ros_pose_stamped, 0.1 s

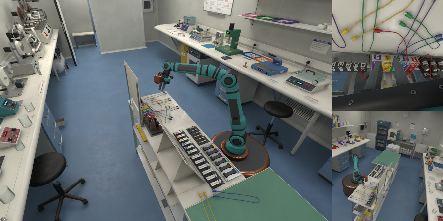R 651 -502 169, 40 20 -89, -47 88 -1, 24. Camera 1104 882 981, -28 -76 -59, -94 35 -1
pose: {position: {x: 0.6511, y: -0.5016, z: 0.1693}, orientation: {x: -0.234, y: 0.944, z: 0.051, w: 0.225}}
gripper: {position: 0.0243}

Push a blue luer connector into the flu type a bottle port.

pose: {position: {x: 0.6258, y: -0.4925, z: 0.1802}, orientation: {x: -0.270, y: 0.950, z: 0.043, w: 0.151}}
